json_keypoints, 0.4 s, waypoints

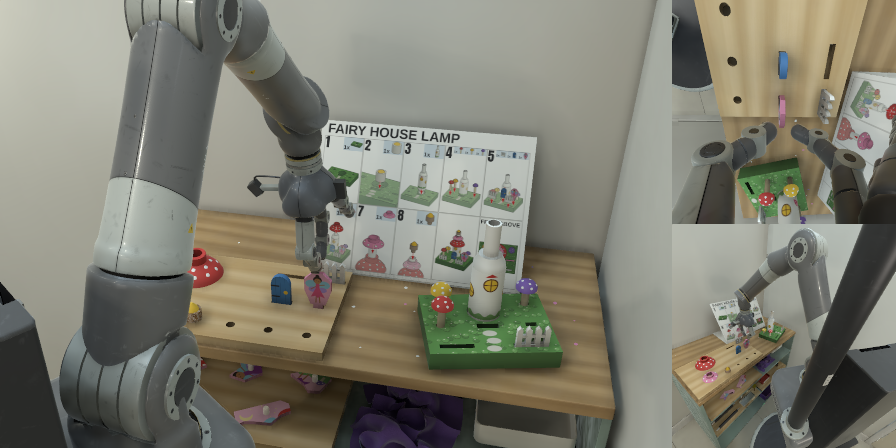R 526 248 132, 11 -4 -99, 82 57 7, 16, tips 0 -21 176, 30 125 157, 0 19 178, -30 125 157. Camera -173 -591 828, 57 65 -50, 75 -66 0
{"arm": {"points": [512.9, 252.2, 250.9, 510.8, 237.3, 130.5, 540.6, 258.2, 132.9], "thumb": [0.0, -20.9, 175.6], "index": [30.3, 124.5, 156.9], "middle": [0.0, 18.9, 178.2], "ring": [-30.3, 124.9, 156.6]}}

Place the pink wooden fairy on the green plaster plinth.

{"arm": {"points": [511.5, 252.3, 207.2, 510.1, 238.0, 86.6, 539.6, 259.2, 89.3], "thumb": [0.0, -21.1, 175.6], "index": [30.3, 124.1, 157.4], "middle": [0.0, 18.6, 178.2], "ring": [-30.3, 124.3, 156.4]}}
